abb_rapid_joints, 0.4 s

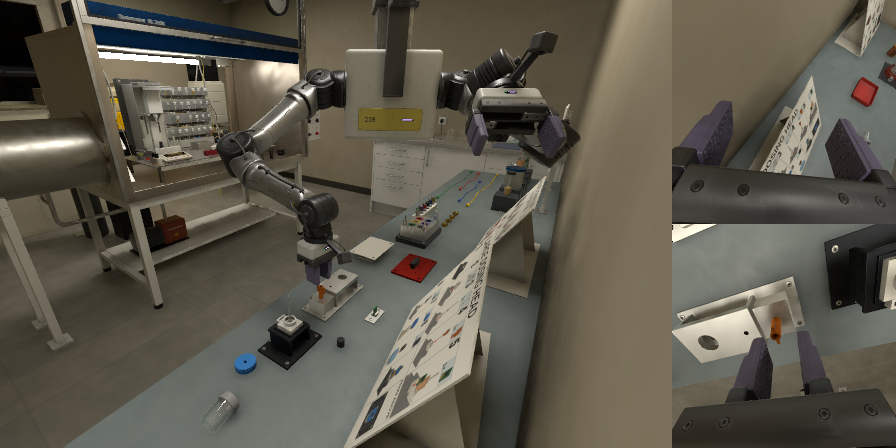R joints 55 39 -81 91 63 -78 4, 509 -212 963, 0 0 -100, 76 -65 0, 28. L joints 69 22 -54 92 24 -77 48, 704 99 1324, 85 -8 -51, -9 -100 0, 94. Torso joints 534. Base. Camera 1186 -161 1394, -92 -1 -39, -2 100 1
T_ROB_R: MoveAbsJ [55.4,39.1,-81.0,91.4,62.5,-77.6,3.8], vmax, fine, tool0;
T_ROB_R: g_MoveTo 28.3;
T_ROB_L: MoveAbsJ [68.6,22.1,-54.3,92.3,23.9,-76.8,47.6], vmax, fine, tool0;
T_ROB_L: g_MoveTo 94.0;
Set_torso [533.6];
Set_base [0.0,0.0,0.0];

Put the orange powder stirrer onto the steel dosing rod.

T_ROB_R: MoveAbsJ [54.4,38.5,-82.5,91.3,61.5,-76.1,-1.2], vmax, fine, tool0;
Set_base [-0.1,0.0,0.0];
